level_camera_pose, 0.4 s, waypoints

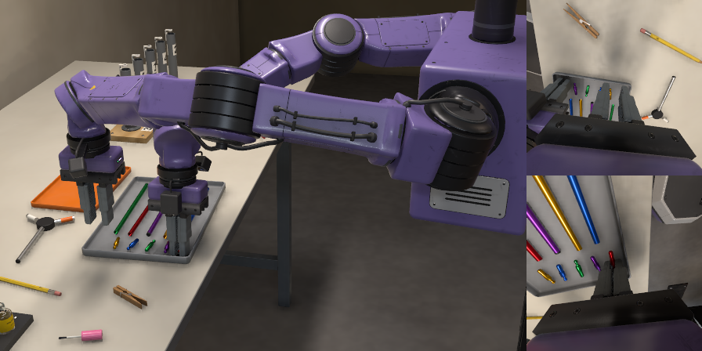R -161 694 1141, -3 99 -13, 97 0 -24, 7. L -292 614 1118, 0 100 0, -98 0 19, 20. Camera 712, -1 44 90, 100 2 0
R460673535497599487597500476007 L427654530500600500402500519020

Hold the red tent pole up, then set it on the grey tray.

R461653537493599490599506492000 L427654531
